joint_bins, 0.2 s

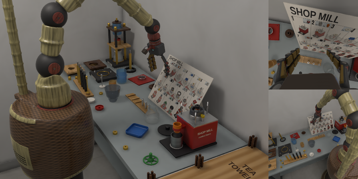R joints 16 12 32 89 3 34 -11, 639 -163 216, 22 -4 -97, -12 -99 1, 104. Torso joints 260. Camera -686 -1222 907, 65 62 -43, 69 -73 -2

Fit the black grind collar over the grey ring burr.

113 131 130 126 127 119 139 200 128
